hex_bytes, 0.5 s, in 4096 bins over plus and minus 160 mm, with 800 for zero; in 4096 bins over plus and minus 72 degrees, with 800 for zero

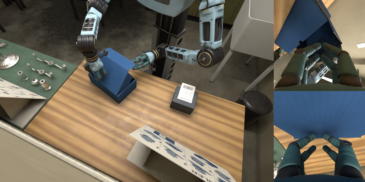R -207 647 516, 0 100 0, 75 0 -66, 18, tips 18 -17 131, 19 17 131, -19 17 131, -19 -17 131. L -17 650 598, -84 1 -55, 42 -64 -65, 0, tips 19 14 131, 19 -3 131, -19 -6 132, -19 8 131. Base. Camera 776, 0 84 54, 100 0 0

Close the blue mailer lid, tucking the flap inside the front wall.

800800800800800800D258008008008008008008008008008008008005847E87B3954794B4FFFF8007957F280082F7E38008377E58007B17E7800800800
